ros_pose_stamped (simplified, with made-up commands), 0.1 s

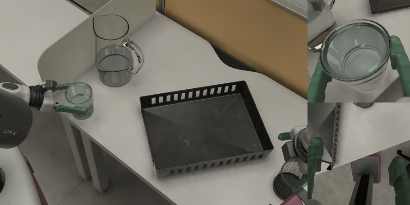R 611 -139 329, 15 18 -97, -34 -91 -22, 100. L 310 405 80, 88 -16 -44, -17 -98 1, 84. Camera 152 -334 1106, 28 49 -82, 88 -48 2
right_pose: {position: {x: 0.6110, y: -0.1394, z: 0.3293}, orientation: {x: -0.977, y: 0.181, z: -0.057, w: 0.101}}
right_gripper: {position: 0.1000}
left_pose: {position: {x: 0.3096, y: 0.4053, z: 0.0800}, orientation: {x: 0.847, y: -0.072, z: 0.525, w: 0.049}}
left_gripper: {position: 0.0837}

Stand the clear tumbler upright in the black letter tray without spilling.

right_pose: {position: {x: 0.6098, y: -0.1405, z: 0.3298}, orientation: {x: -0.976, y: 0.181, z: -0.058, w: 0.102}}
left_pose: {position: {x: 0.3095, y: 0.4043, z: 0.1054}, orientation: {x: 0.845, y: -0.073, z: 0.527, w: 0.048}}
left_gripper: {position: 0.0744}
